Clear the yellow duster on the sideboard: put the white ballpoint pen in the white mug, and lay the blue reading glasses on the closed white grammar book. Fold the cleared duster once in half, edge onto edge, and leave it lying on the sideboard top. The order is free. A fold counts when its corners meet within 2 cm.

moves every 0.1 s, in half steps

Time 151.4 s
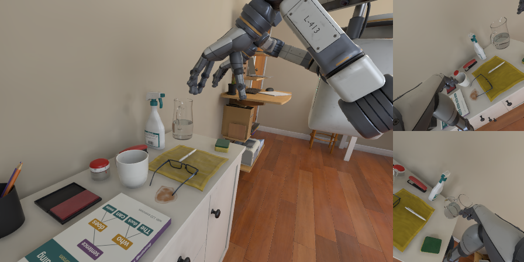C520 R533521461501600500413501549096t515488623i521606624m504606625r487607622l472604602e594476506 L513515367501600499587499451096t515512623i521394624m504394625r487393622l472396602e573512326

Lt500499500i500501500m500501500r500501500l500501500
Lt500489501i500512501m500512500r500512500l500509505
L500502502i500513501l500508504
Lt500485501i500513501m500512500r500512500
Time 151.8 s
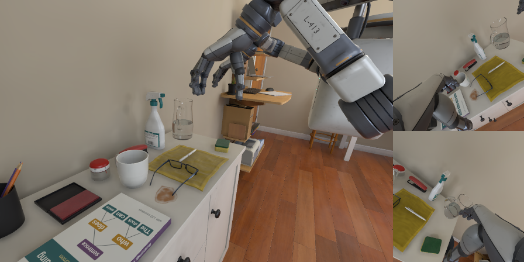C520 R533521461501600500413501549096t515488623i521606624m504606625r487607622l472604602e594476506 L513515367501600499587499451081t515502624i521406625m504405625r487404622l472404607e573512326

L498502500t500487500i500512500m500512500r500512500l501510504
Lt500487500i500511500m500512500r500512500l500513502
Lt500488500i500510500m500512500r500512500l500513501
Lt500489500i500510500m500512500r500512500l500510500
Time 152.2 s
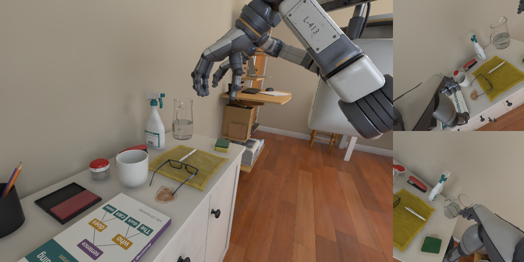C520 R533521461501600500413501549096t515488623i521606624m504606625r487607622l472604602e594476506 L513515367501600499587499451052t515487624i521420626m504419625r488418622l473420609e573512326

R500502500 L502502502t500493500i500503500m500501500r500506500l500502499
R500510500e500510500 L500510500t500499500i500503500m500503500r500503500l500502500e500510500
R500522500e500524500 L500522500t500499500i500503500m500502500r500502500e500524500
R500534500e500536500 L500534500t501485497i500511498m500507499l500502500e500534500
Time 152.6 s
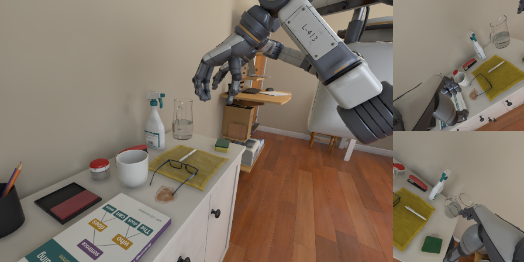C520 R533525461501600500413501549096t515488623i521606624m504606625r487607622l472604602e594478506 L513519367501600499587499451043t515482624i521425626m504424625r488424622l473422609e573515326

R500544500e500540500 L500544500t500496500i500503500m500501500e502542500
R500552500e500544502 L500552500t500501500i500499500m500501500e504548500
R500548500e500544500 L500548500e502546500
R500544500e500544500 L500542500e500542500
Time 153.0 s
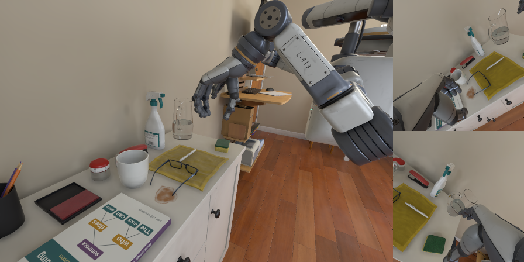C520 R533535461501600500413501549096t515488623i521606624m504606625r487607622l472604602e594488506 L513530367501600499587499451039t515479624i521426625m504426625r488425622l473423609e574525326

R500542500e500544500 L500542500i500499500e500542500
R500540500e500542500 L500542500e500542500
R500538500e500540500 L500540500e500540500
R500540500e500540500 L500540500e500542500
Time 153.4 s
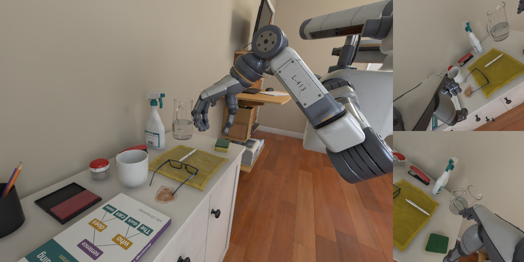C520 R533544461501600500413501549096t515488623i521606624m504606625r487607622l472604602e594497506 L513539367501600499587499451040t515480624i521426625m504426625r488425622l473423609e574534326

R500542500e500540500 L500540500e500542500
R500540500e500540500 L500540500e500540500
R500538500e500538500 L500538500e500538500
R500538500e500538500 L500538500e500538500
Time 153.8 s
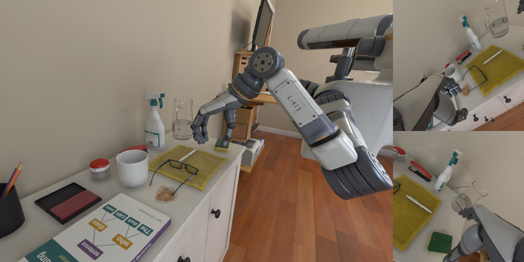C520 R533553461501600500413501549096t515488623i521606624m504606625r487607622l472604602e593506506 L513548367501600499587499451040t515480624i521426625m504426625r488425622l473423609e574543326

R500538500e500538500 L500538500e500538500
R500538500e500538500 L500538500e500538500
R500536500e500536500 L500536500e498536500
R500528500e502534498 L500528500e496532500
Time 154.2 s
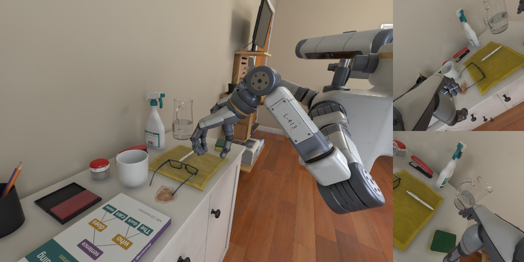C520 R533561461501600500413501549096t515488623i521606624m504606625r487607622l472604602e594514506 L513555367501600499587499451040t515480624i521426625m504426625r488425622l473423609e574551326

R500516500e502524498 L500516500e494520500
hold
hold
hold
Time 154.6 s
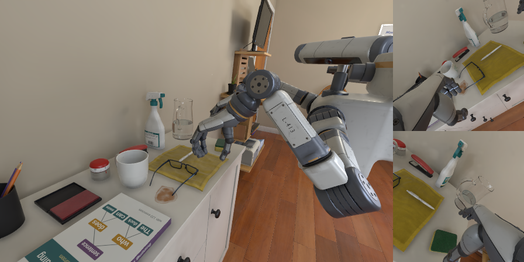C520 R533563461501600500413500549096t515488623i521606624m504606625r487607622l472604602e594517506 L513557367501600499587499451040t515480624i521426625m504426625r488425622l473423609e573554326

hold
hold
L493502512500494500500
L484500525500484500500
L473500544500476500500
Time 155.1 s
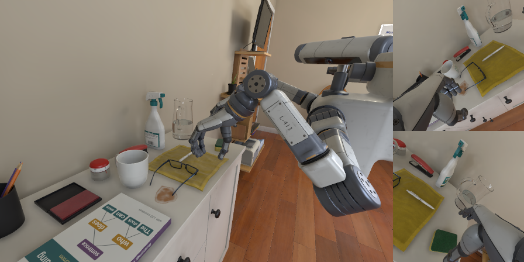C520 R533563461501600500413501549096t515488623i521606624m504606625r487607622l472604602e594517506 L511557370501600499590499456040t515480624i521426625m504426625r488425622l473423609e572552326

L467500556500470500500
L469500552500464500500
L473500544502462500500
L475500543502462500500
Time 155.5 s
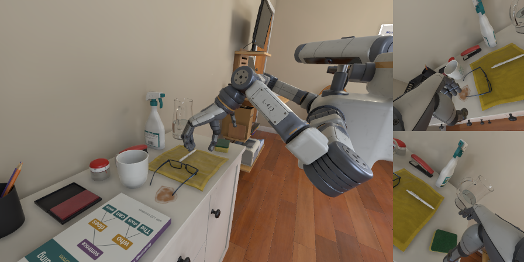C520 R533563461501600500413501549096t515488623i521606624m504606625r487607622l472604602e594517506 L505557379501600499597499477040t515480624i521426625m504426625r488425622l473423609e565541328

L473500544500462500500
L471500548500462500500
L471502550502462502500
L473506548502462502500
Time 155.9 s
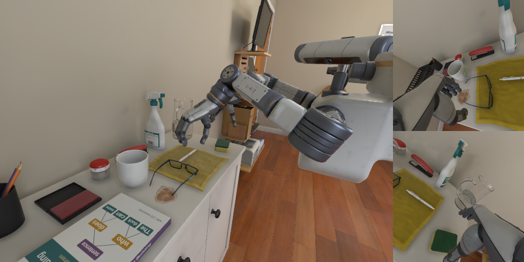C520 R533563461501600500413501549096t515488623i521606624m504606625r487607622l472604602e594517506 L499557391501600499600499509040t515480624i521426625m504426625r488425622l473423609e557526335

L471510548502462500500
L473514544500462500500
L478522541500462500500e462468562
L480526535502462500500
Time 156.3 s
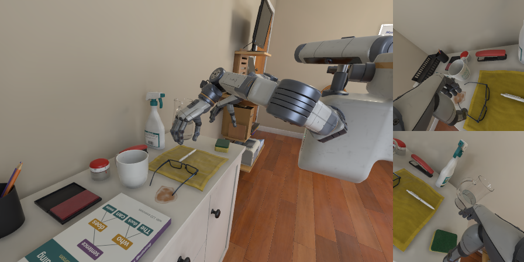C520 R533563461501600500413500549096t515488623i521606624m504606625r487607622l472604602e594517506 L493561401501600499593500537040t515480624i521426625m504426625r488425622l473423609e548515349

L482530531502462500500
L484534527500462500500e476476563
L484538525500462500500
L487542521500464500500
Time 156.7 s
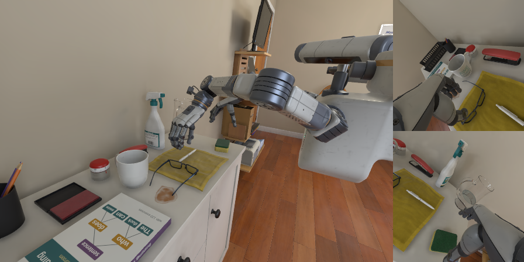C520 R533563461501600500413501549096t515488623i521606624m504606625r487607622l472604602e594517506 L489567406500600500580500560040t515480624i521426625m504426625r488425622l473423609e542511363

L489546517500464500500
L491548515500464500500
L493548512500466500500
L496540508500474500500
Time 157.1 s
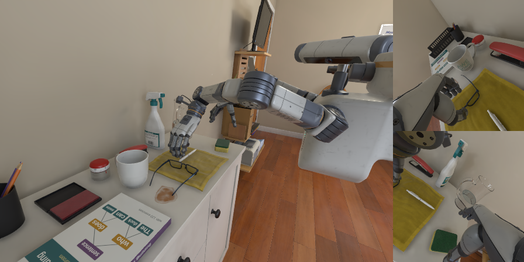C520 R533563461501600500413501549096t515488623i521606624m504606625r487607622l472604602e594517506 L487578410500600500559500581040t515480624i521426625m504426625r488425622l473423609e537514374

L498526504500482500500
L500512502
hold
hold
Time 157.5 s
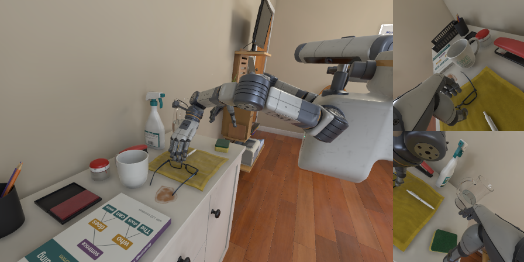C520 R533563461501600500413501549096t515488623i521606624m504606625r487607622l472604602e594517506 L487582411500600500552500586040t515480624i521426625m504426625r488425622l473423609e536516378

hold
L498512498t500496500i500505500m500505500r500505500l500505500
L496524496
L496532494t500496500i500505500m500505500r500505500l500505500
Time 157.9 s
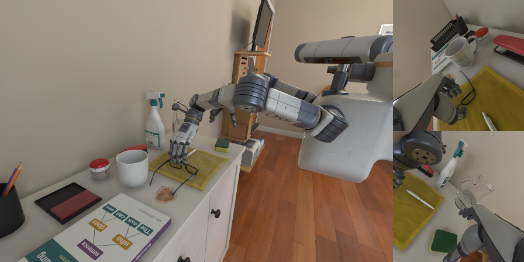C520 R533563461501600500413501549096t515488623i521606624m504606625r487607622l472604602e594517506 L486585410500600500552500585032t515477624i521430625m504430625r488429622l472428609e536517378

L498534494t500496500i500505500m500505500r500505500l500505500
L500532498502500500500i500505500m500505500r500505500l500505500
L500526500t500497500i500505500m500505500r500505500l500505500
L500514500t500496500i500505500m500505500r500505500l500505500
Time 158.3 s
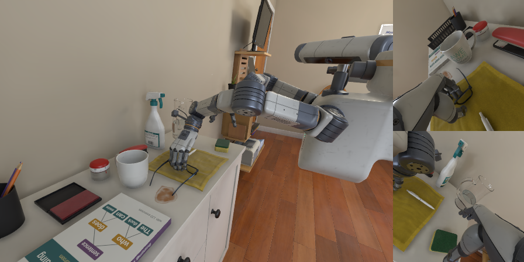C520 R533563461501600500413501549096t515488623i521606624m504606625r487607622l472604602e594517506 L486591410500600501552499585024t515474624i521435625m504435625r488435622l472433609e535520378

Li500505500m500505500r500505500l500505500
Lt500496500i500505500m500505500r500505500l500505500
Lt500496500i500505500m500505500r500505500l500505500
Lt499496500i500505500m500505500r500505500l500505500
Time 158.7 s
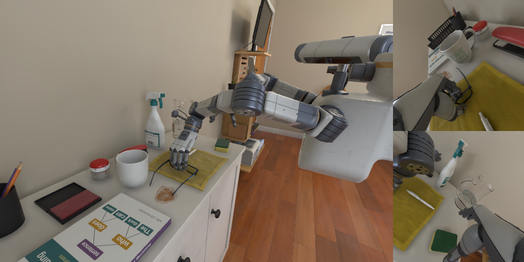C520 R533563461501600500413501549096t515488623i521606624m504606625r487607622l472604602e594517506 L486592410500600500552499585014t516470624i521441626m504441625r488441622l472439609e535520378

Lt499496500i500506500m500505500r500505500l500505500
Lt500496500i500506500m500505500r500506500l500505500
Lt500495500i500505500m500505500r500505500l500505500
Lt500495500m500504500
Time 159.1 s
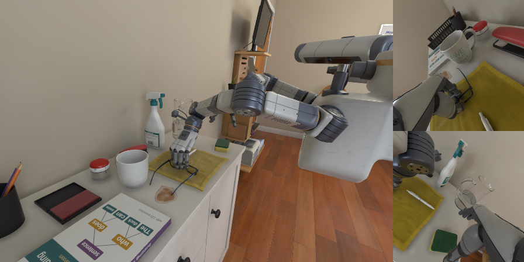C520 R533563461501600500413501549096t515488623i521606624m504606625r487607622l472604602e594517506 L486592410500600500552499585003t515465625i521447626m504448626r488448622l472446609e535520378

Lt500497499i500503498m500500499r500506500l501506500
Lt501492497i499506497m500501498
Lt501487495i499509496m500502498
L500498498t501486495l500501500
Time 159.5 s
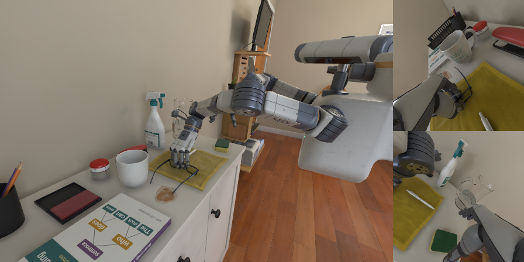C520 R533563461501600500413501549096t515488623i521606624m504606625r487607622l472604602e594517506 L486592410500600501552499585000t515464624i521447626m504449624r487453622l472450610e535520378

L504484494i499510497
L511466489l500501500
L512446471m500502499
L507434452
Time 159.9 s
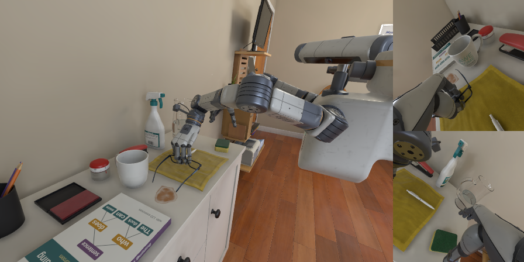C520 R533563461501600500413501549096t515488623i521606624m504606625r487607622l472604602e594517506 L488583405500600501552500585000t515464624i520447626m504450624r487453622l472450610e537516373

L492440433
L477456418498500500500
L463476410e523490453
L455492409e518496463
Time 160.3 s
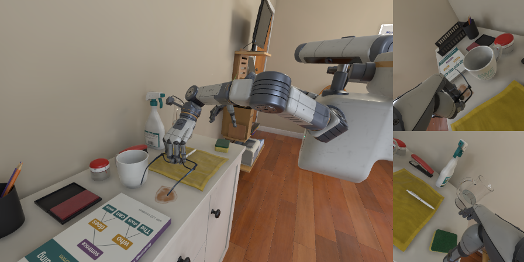C520 R533563461501600500413501549096t515488623i521606624m504606625r487607622l472604602e594517506 L483575389500600500552500585000t515464624i520447626m504450624r487453622l472450610e542513361

L449498411500500502500
L447504411
L447508415
L445514417
